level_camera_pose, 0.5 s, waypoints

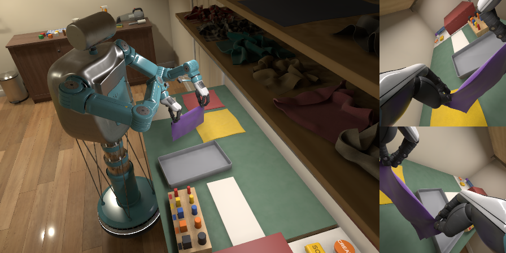R -122 834 1166, 0 100 0, 79 1 -61, 0, tips 15 31 123, 21 45 124, 3 45 124. L 23 834 1296, 0 100 0, -64 0 77, 0, tips 15 -33 124, 21 -46 124, 3 -45 125. Base. Camera 1033, -4 60 80, 100 6 0
R470709542500600500579501439000t500500500i500500500m500500500 L506709574500600500436500577000t500500500i500500500m500500500 B500500500

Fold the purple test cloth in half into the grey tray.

Rt502523492i498485492m502493496 Lt503473490i497516492m502507496 B513502353
